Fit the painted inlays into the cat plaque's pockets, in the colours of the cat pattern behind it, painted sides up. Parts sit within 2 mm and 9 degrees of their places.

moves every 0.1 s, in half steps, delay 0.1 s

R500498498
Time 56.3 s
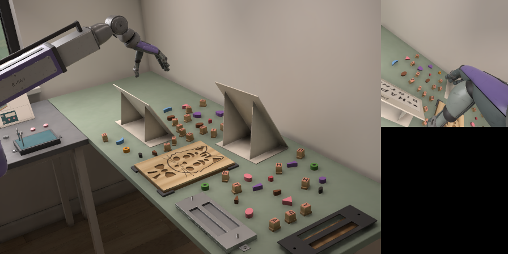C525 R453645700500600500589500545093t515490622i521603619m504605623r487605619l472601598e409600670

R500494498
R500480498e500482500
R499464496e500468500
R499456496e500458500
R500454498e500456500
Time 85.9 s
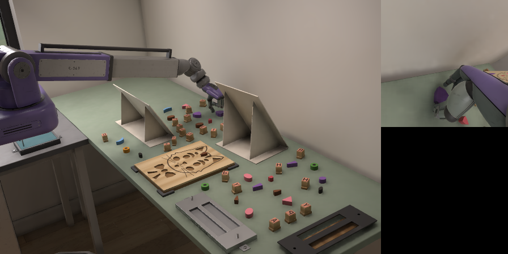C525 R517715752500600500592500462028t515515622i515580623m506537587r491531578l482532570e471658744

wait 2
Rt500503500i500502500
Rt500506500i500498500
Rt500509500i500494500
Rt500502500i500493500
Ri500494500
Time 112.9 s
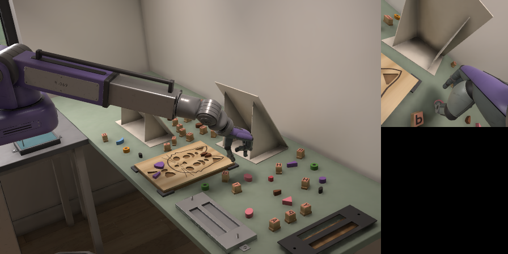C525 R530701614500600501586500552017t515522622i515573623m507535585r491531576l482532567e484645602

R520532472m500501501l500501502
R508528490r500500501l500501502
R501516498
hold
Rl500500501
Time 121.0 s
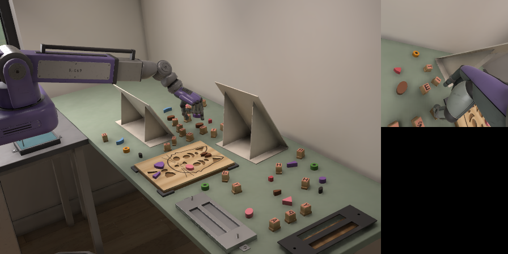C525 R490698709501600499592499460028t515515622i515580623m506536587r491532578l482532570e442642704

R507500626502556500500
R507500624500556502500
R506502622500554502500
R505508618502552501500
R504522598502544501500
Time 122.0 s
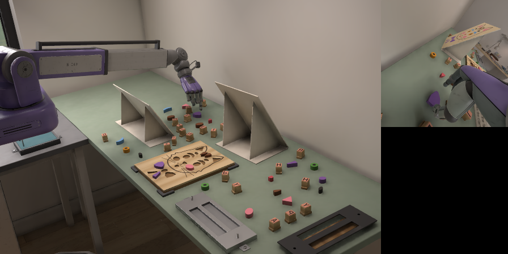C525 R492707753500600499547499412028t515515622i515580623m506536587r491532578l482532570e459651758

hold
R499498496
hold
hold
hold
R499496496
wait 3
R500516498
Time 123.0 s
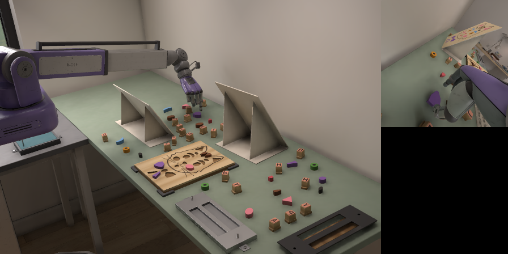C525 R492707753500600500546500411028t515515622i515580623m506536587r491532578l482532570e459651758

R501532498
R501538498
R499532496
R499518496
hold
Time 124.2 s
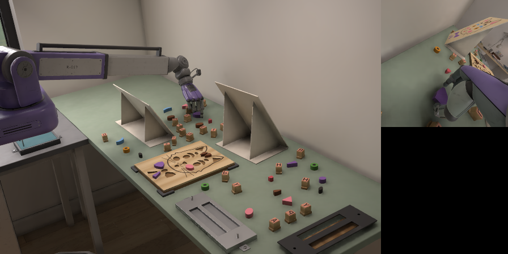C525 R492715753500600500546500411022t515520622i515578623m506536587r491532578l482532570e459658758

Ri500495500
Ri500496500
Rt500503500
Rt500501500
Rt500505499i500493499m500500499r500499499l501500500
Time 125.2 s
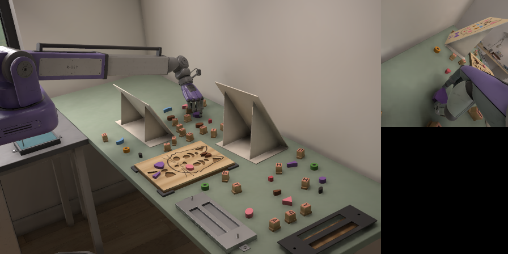C525 R492715753500600500546500411016t515521622i515570623m507534582r492530574l483531565e459658758

Ri501491499m500499496r500499496l501500497
Rm500499496r500499496l501500497
R500496498m500499496r500499496
R500480498500498500500m500499496r500499496l501500498
R499458494500496500500t501509498i501490498m500500497r500499496l500501498
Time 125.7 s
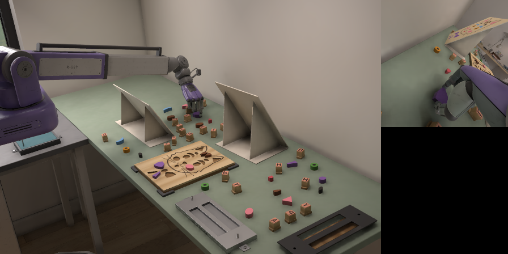C525 R492714753500600500547500412015t515521622i516570623m507532576r492529569l483530560e459657758

R497434478500488500500m500500497r500500496
R494422458500474500500m500500497l500501499
R488436429500454500500t501510498r500500497
R485458407502440500500t501511498i501489499m500501498r500500497l501500499
R484480395502432500500t501513497i501488498m500501498
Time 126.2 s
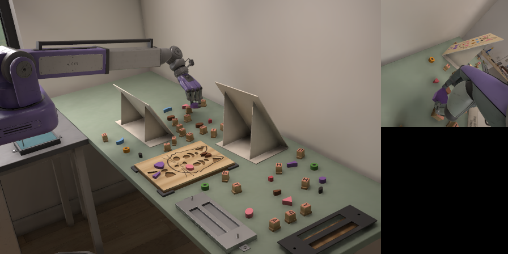C525 R490699739500600500571500430015t515521622i516570623m507532571r492529565l483531557e450643739

R483492391500428500500i501487498
R483498391500428498500t501511498i501488498
R485498390501430498500i501489498
R484500388502428500500t501512498i501488498
R484500388500428500500t501511497i501489498
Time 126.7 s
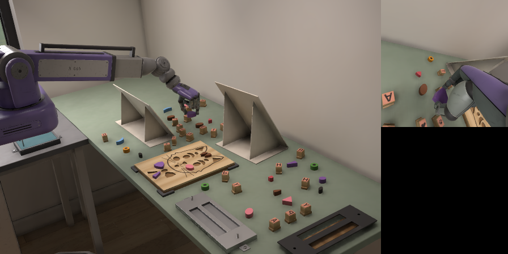C525 R486698711499600500599501488015t515521622i515569623m507533570r492528564l483531556e438641698

R484500388500430500500t501513497i501488498
R484498388500432500500i502488498
R484498388500432500500
R485498392500432500500
R482500395500430500500
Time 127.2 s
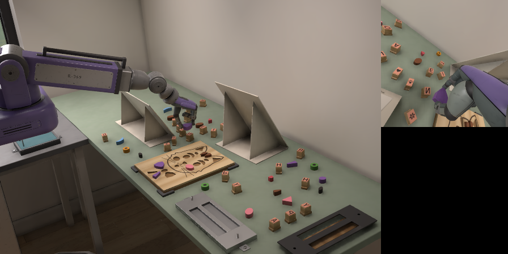C525 R482698683500600499588501548015t515521622i515570623m507533570r492528564l483531556e437640661

R477500394500428500500
R474498395502426500500
R470498398500426502500
R468500399500426502500
R466502397499426502500
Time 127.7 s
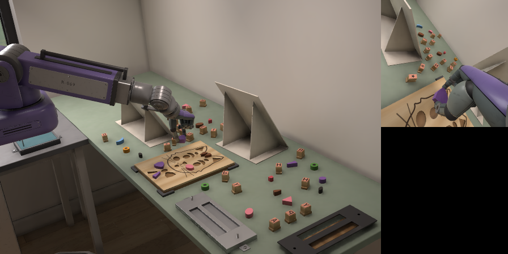C525 R475698656501600500540499592015t515521622i515570623m507533570r492528564l483531556e443641630

R466500397499426502500
R466502397497424503500
R469508401497426505500
R470516406497432505500
R475534426497446505500
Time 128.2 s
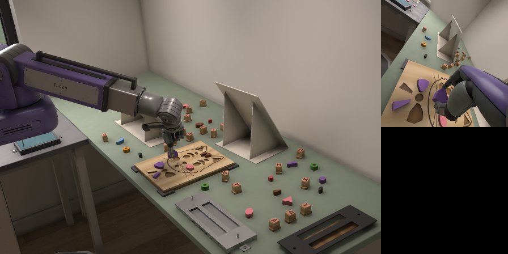C525 R467700630502600501477499597015t515521622i515570623m507533570r492528564l483531556e453643609

R484550452497464505500
R492548477497482503500
R496538491
R498520499
hold
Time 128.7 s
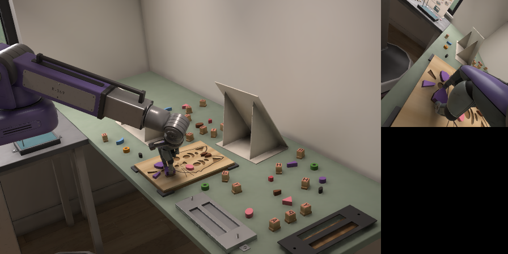C525 R465710623501600500461500592015t515521622i515570623m507533570r492528564l483531556e456651605

hold
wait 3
R500500502
hold
R499500502
hold
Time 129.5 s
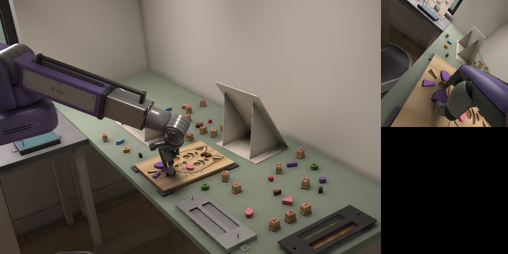C525 R465710623500600500461500592015t515521622i515570623m507533570r492528564l483531556e456652606

hold
R500500500502498501500
R500502500
R500506498502498501500
R500508498
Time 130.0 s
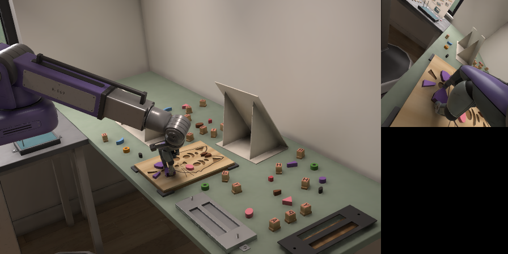C525 R465711624500600501460499592015t515521622i515570623m507533570r492528564l483531556e457653606

R500506500
hold
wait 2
Rt501506499i501494499r500500499
Rt499500500i500499500r500500499
Rt500499500i500501500r499500500
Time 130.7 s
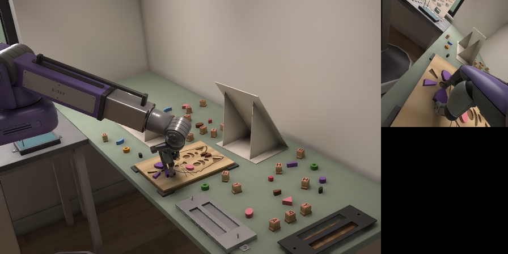C525 R465712623499600501460498592015t515521622i516570623m507533570r492528564l483531556e457653606

Rt500499500r499500500
Rt500499500i500501500r500500499
R500496500t500499500r500500499
R500482500t500495500i500505500m500500501r500500501l500500501
R498466500t500493500i500508500m500502505r500501505l500500502
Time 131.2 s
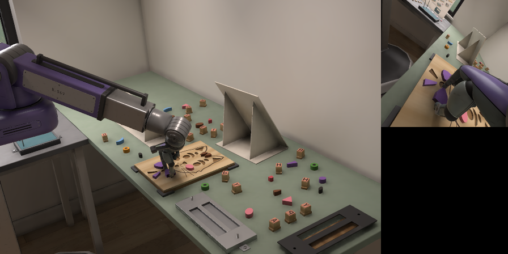C525 R465711623499600501460498592018t515519622i515572623m507533570r492528565l483531556e457652606

R498464500t500495500m500501510l499500508
R498472500t500499500m499502512l500499508
R500484500m499502510r499502508l499501509
Rm500501503
Rm500501503r499501506l500502505
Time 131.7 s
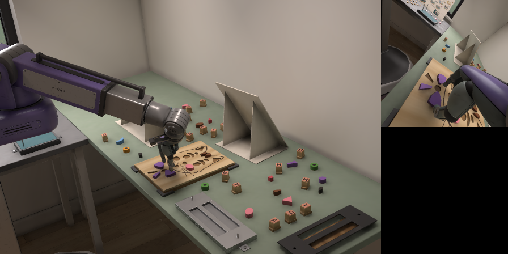C525 R465705623499600501460499592028t515514622i516580623m506535584r492530574l482531566e457647606

Rm500501503
Rr500500501
Rt500498501i500504500m500502505
Rt500490502i502512499m499512519
Rt500482501i505518497m498539534l500500501
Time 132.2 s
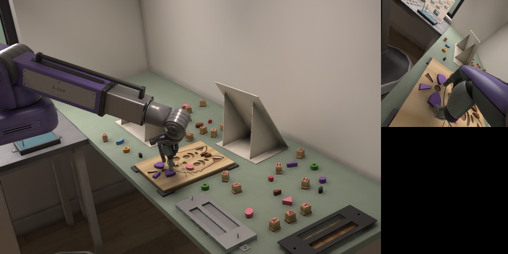C525 R465705623499600501460498592032t515513622i516583623m506537589r491531578l482532569e457647606

Rt500480499i504518496m500560530
Rt500485498i502512497m501548516
Ri504506498m501530502
Rm501514499
hold
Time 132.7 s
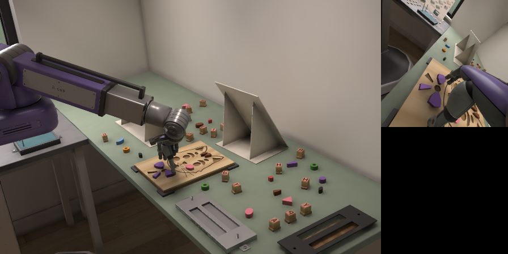C525 R465705624499600501460498592093t515491622i522604619m506599623r491531578l482532570e457647606

R499496502t500502500i501498501m500497500
R501484512500502500500t500506500i500495501m500491500
R505472528500506500500t500509500i500492502m500488500
R509470560500512500500t500510500i500491502m500489500
R513474592500518500500t500511500i500493502m500489500
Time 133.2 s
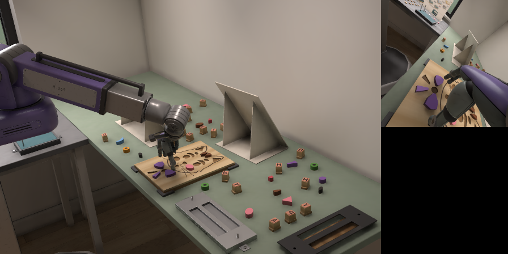C525 R465701628499600501463499593083t515498622i524597621m506593623r491531578l482532570e456644611

R516484613500522500500t500511500i500493502m500489500
R519492623500524500500t500511500i500492501m500489500
R518498628502524500500t500508500i500490501m500489500
R516498630502524500500t500507500i500489500m500490500
R516500630502524500500t500506500i500489500m500495500
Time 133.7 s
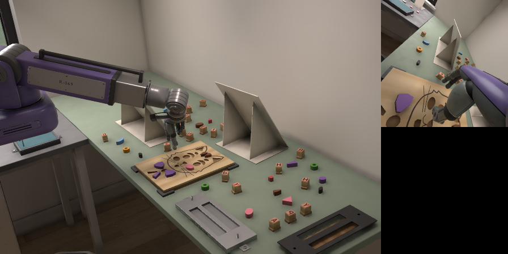C525 R470698658499600500482500598052t515513622i524584623m506576623r491531578l482532570e455641635

R514500630501522498500t500506500i500490500m500497500
R512500629501522498500t500507500i500496500
R512498629503522497500t500503500i500499500m501500500
R512498629503520497500t500500499i500496499m500497499r500500499l501500500
R510498629502518500500t500499500i500497500m500499500r500501500l501501501
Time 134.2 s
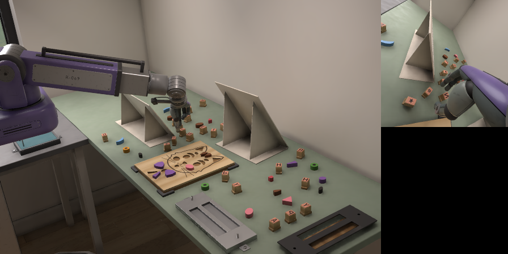C525 R474698692499600500501500600037t515521622i524574623m507572623r491531578l482532570e454641663

R510500629502516500500t500503500
R508500630501514498500t500505499m500499500r500500499l500501500
R508498628501510498500t500501500m500501500r500500499l500500501
R508498628502506500500t500501500m500501500
R506498630l500500501
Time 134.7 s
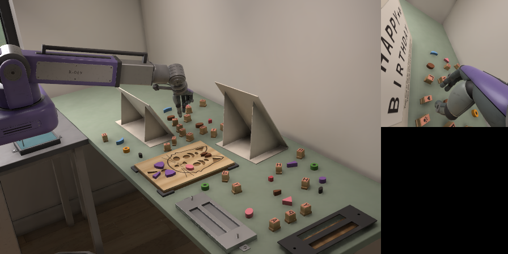C525 R476698726499600499513501599032t515523621i524571623m506570623r491532578l482532570e455642691

R504498631503498497500
R504500629501494498500
R504500629502492500500
R505504627502492500500
R505510618502492500500
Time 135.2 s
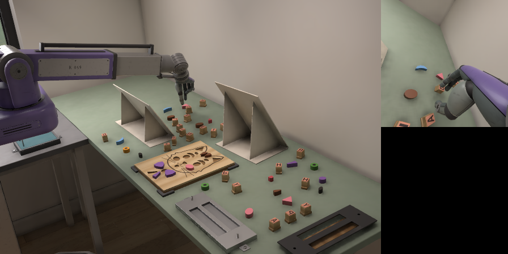C525 R477699761500600499509501600032t515524622i524571623m506571623r491532578l481532571e459643722

R505520600502494500500
R503530576502496500500
R501534543
R500528516
R500516500
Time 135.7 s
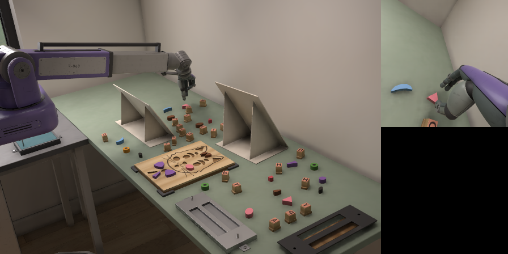C525 R478706781500600499506501600032t515524622i524571623m506571623r491532578l481532571e462650737

hold
hold
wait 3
R501496496
hold
R499496496
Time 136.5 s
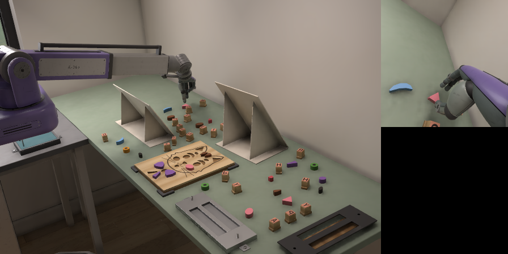C525 R478707781500600500506500600032t515524622i524571623m506571623r491532578l481532571e462650737

hold
hold
R500514498500498500500
R500532498
R500538498
R500532498
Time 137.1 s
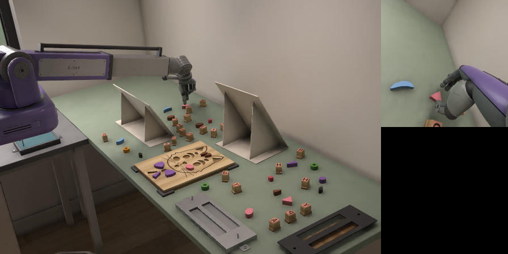C525 R478712781500600500505500600032t515524622i524571623m506571623r491532578l481532571e462655737

R500518498
hold
hold
hold
Rt500503500i500496500m500497500
Rt500504500i500494500m500496500
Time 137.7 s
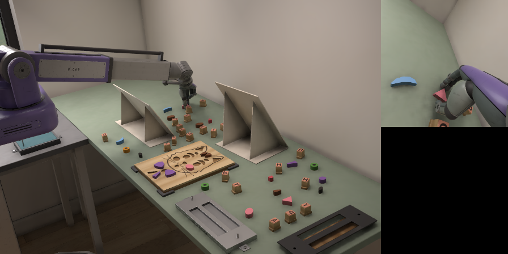C525 R478715781500600500505500600031t515524622i524570623m506570623r491532578l481532571e462658737

Rt500504500i500494500m500496500
Rt500504500i500494499m500496500
Rt500504500i500494499m500496500
Ri500495499m500496500
Rt500501500i500498500m500496500
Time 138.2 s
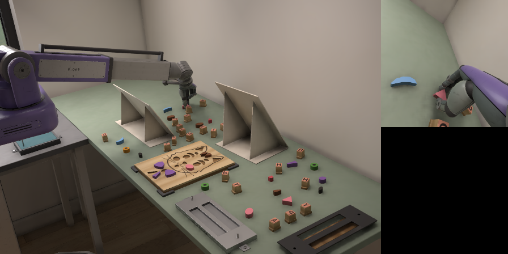C525 R478715781500600500505500600018t515530622i524561622m506564623r491532578l481532571e462657737

Rt500502500i500502501m500499500
Rt500507498i499500500m500499499r500499498l501500498
Rt501511496i499497499m500497498r500499496l502499496
Rt501507497r500499496
Rt501507499i499495499m500495499r500499496l502499496
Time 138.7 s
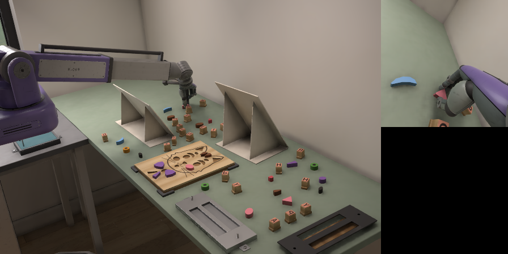C525 R478715781500600500505500600016t515532621i523562623m506564622r492531575l482531567e462657737

Rt500506499i499494499r500499496l502499496
Rt500507498r500499496l501499496
Rr500499496l501499496
R499488496t501509497i500496499r500499496l501500497
R499468496r500499496l501500497
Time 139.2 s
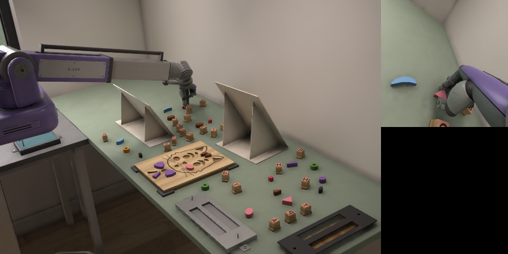C525 R478715781500600500505500600015t515531622i524561622m506562623r492529570l484530561e462657737

R500444485500508500500r500499496
R502424467500522500500i499496499r500499496l500500498
R507426436502540500500t501510497m499495498r500500496l500501499
R510448409502558500500i499495499l500501499
R512472392500570500500t502511497r500500497
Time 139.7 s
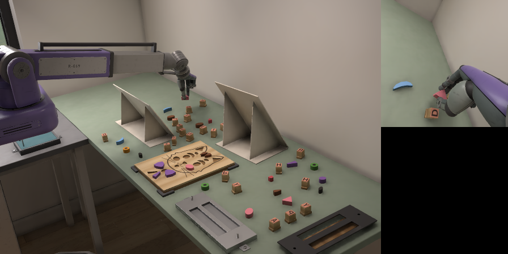C525 R480699769500600501532499595014t515532621i524561623m506562623r492529565l483531557e455643725

R513490389500574500500r500500497
R515496387500576500500
R513500387500574500500
R514500383498576499500
R514500385498576499500
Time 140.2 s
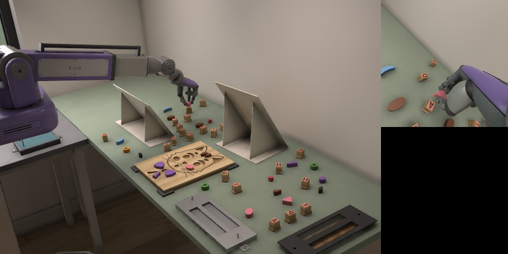C525 R483698740499600502584500554014t515533622i524561623m505562623r492529564l483531557e442642707

R515498387498576499500
R514500385498576499500
R514500385498576499500
R514500385498576499500
R515500387498576500500
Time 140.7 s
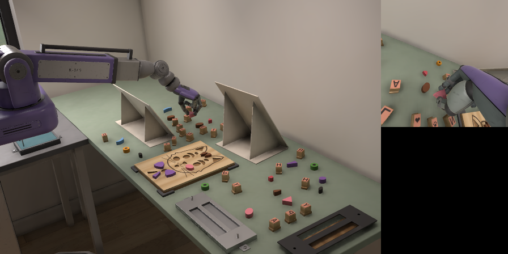C525 R487698710501600502599499489014t515533622i524561623m505562623r492529564l483531557e438641696

R515500387498576500500
R514500385496576501500
R514500385496576501500
R515504389498576499500t500509497i498494499m501495498
R515510389498574499500
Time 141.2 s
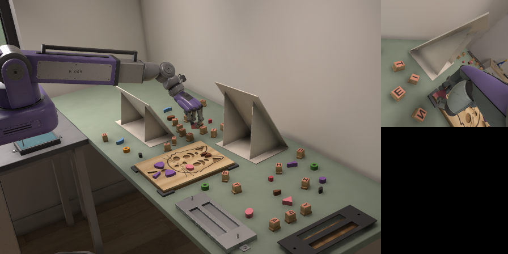C525 R491698681502600502571500429014t515533622i524561622m506562623r492529564l483531557e446641687

R511526404496564501500
R509544430496546501500
R506552459498528500500
R502544483
R499530496
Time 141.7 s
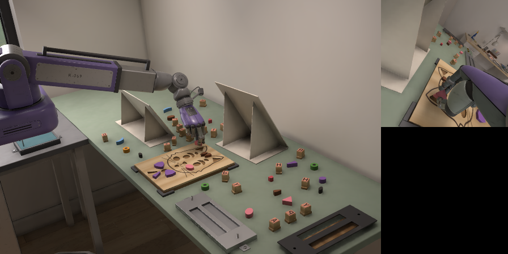C525 R493708665502600500541499409014t515532622i523560622m506562623r492529564l483531557e455650681

hold
hold
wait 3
R498500500
hold
hold
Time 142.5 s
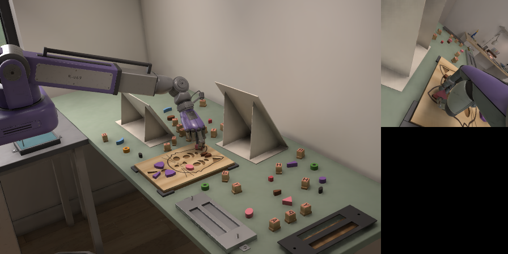C525 R493710666502600500541499409014t515532622i523560622m506562623r492529564l483531557e455652681

hold
R500502498500502500500
R500504500498504499500t502510497
R500506500
R500508500
R500506498
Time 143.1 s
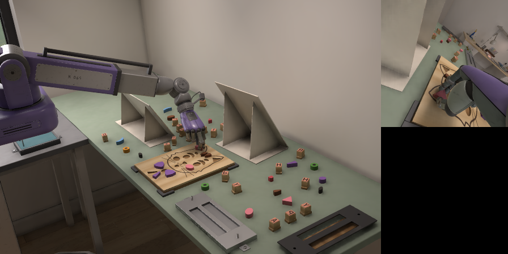C525 R493712666502600499539498408014t515532622i523560622m506562623r492529564l483531557e456653682

hold
hold
Rt501508498i499496499m500496499
R500498498502500500500t500503500i500499500m500499500r500500499
Rt500499500i500501500m500501500r500500501
Rr499500500
